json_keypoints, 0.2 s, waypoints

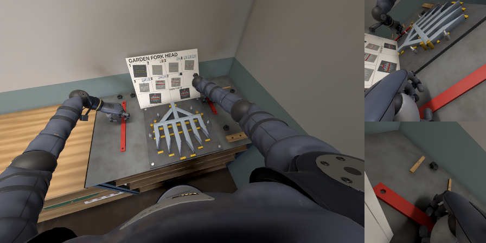R 649 -348 845, 0 -1 -100, 1 -100 1, 10, tips 18 29 106, 18 64 107, 6 43 71, -10 40 63, -21 39 56. L 599 227 888, 0 0 -100, 1 100 0, 21, tips 16 -22 107, 17 -72 107, 6 -44 74, -10 -40 66, -22 -39 60. Base. Head -14 56. Camera 118 -17 1477, 54 -14 -83, -25 -97 0
{"right": {"points": [648.4, -347.7, 965.1, 648.6, -333.2, 845.1, 648.8, -363.6, 845.2], "thumb": [17.7, 28.5, 106.0], "index": [18.1, 64.4, 107.1], "middle": [6.3, 43.4, 70.7], "ring": [-9.8, 40.2, 62.9], "little": [-21.0, 39.2, 56.4]}, "left": {"points": [599.6, 226.7, 1007.6, 599.2, 247.4, 887.6, 599.0, 206.2, 887.6], "thumb": [16.5, -21.6, 106.5], "index": [16.6, -72.0, 107.4], "middle": [6.3, -43.6, 74.2], "ring": [-9.8, -40.3, 65.8], "little": [-21.6, -39.0, 59.8]}, "base": [0.0, 0.0, 0.000], "head": [-0.252, 0.978]}

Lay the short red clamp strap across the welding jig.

{"right": {"points": [648.8, -347.9, 966.0, 648.8, -338.3, 845.9, 648.9, -358.3, 846.0], "thumb": [19.4, 44.3, 99.0], "index": [20.8, 48.4, 99.1], "middle": [6.3, 43.4, 68.4], "ring": [-9.9, 40.2, 60.5], "little": [-20.0, 40.2, 54.4]}, "left": {"points": [600.1, 226.7, 1007.2, 599.7, 247.7, 887.2, 599.4, 205.9, 887.2], "thumb": [16.1, -20.8, 106.0], "index": [16.5, -71.3, 107.2], "middle": [6.5, -43.7, 74.7], "ring": [-9.6, -40.3, 65.7], "little": [-21.4, -39.1, 59.9]}}
